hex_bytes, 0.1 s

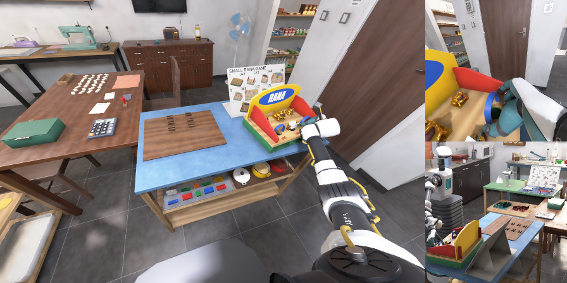R 537 484 635, -20 70 69, 90 -14 40, 51, tips 15 2 124, 15 91 125, 6 44 69, -10 41 61, -22 40 56. Base. Head -17 41. Camera 1375, 2 72 70, 100 -2 0

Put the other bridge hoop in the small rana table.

81A80B7C78008008007A080080080080080080080080080080180380E800800800800800800800800
